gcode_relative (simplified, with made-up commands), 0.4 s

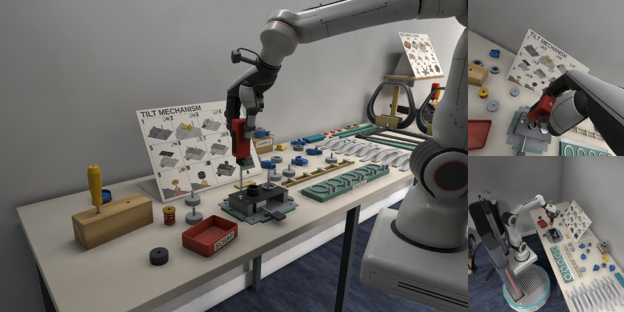R 555 74 248, 0 4 -100, 85 -53 -2, 36, tips 22 36 176, 34 93 179, 9 93 178, -14 60 79, -31 59 72. Base. Camera 121 881 476, 47 -83 -31, -87 -50 1

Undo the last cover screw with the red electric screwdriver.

G91 G1 X-18.6 Y-45.5 Z39.7 A-0.4 B-0.2 C-11.1 S20.2
